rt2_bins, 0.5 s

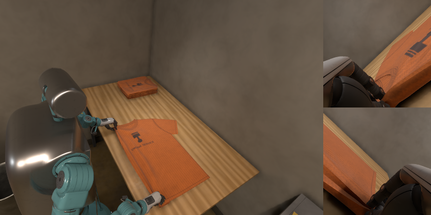R 397 -306 828, 46 1 -89, 89 1 46, 0, tips 15 35 125, 21 50 126, 5 50 125. L 395 313 828, 46 0 -89, -89 0 -46, 0, tips 16 -35 125, 22 -50 126, 2 -50 126. Base. Camera 75 -666 1788, 48 65 -59, 84 -53 10

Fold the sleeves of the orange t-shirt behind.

0 124 128 125 127 127 128 254 128 128 128 128 128 128 128 128 128 124 128 126 128 126 128 255 128 128 128 128 128 128 128 128 128 128 128 128
